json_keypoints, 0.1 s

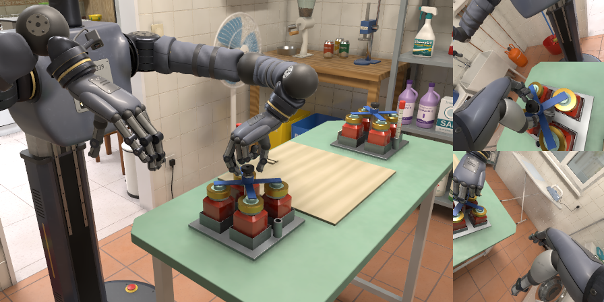R 490 -226 287, 1 0 -100, 94 34 0, 96, tips 15 -12 123, 21 106 124, 4 106 125, -13 107 122, -28 104 102. L 530 81 155, 0 0 -100, 72 70 0, 37, tips 16 -21 125, 24 -73 126, 7 -73 126, -10 -41 62, -21 -39 56. Base. Camera 990 -634 557, -54 74 -39, 81 59 -1
{"right": {"points": [489.4, -225.6, 406.8, 435.4, -245.3, 286.5, 544.5, -205.9, 287.1], "thumb": [14.9, -12.0, 123.1], "index": [21.1, 105.6, 124.2], "middle": [3.9, 106.3, 125.3], "ring": [-12.5, 106.7, 121.6], "little": [-28.2, 104.4, 102.2]}, "left": {"points": [529.9, 80.6, 275.2, 550.1, 100.6, 155.3, 509.5, 61.3, 155.2], "thumb": [15.9, -21.1, 124.7], "index": [24.0, -72.7, 126.0], "middle": [6.7, -72.6, 125.6], "ring": [-9.8, -40.5, 62.1], "little": [-21.3, -39.2, 56.4]}, "base": [0.0, 0.0, 0.000]}

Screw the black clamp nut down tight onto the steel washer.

{"right": {"points": [489.1, -224.8, 406.9, 435.2, -244.6, 286.6, 544.3, -205.3, 287.2]}, "left": {"points": [529.6, 81.6, 274.9, 538.9, 108.4, 154.9, 519.7, 55.3, 154.9], "thumb": [15.2, -21.3, 124.7], "index": [24.0, -72.8, 126.0], "middle": [6.7, -72.7, 125.6], "ring": [-9.9, -41.0, 64.4], "little": [-21.3, -39.2, 58.3]}}
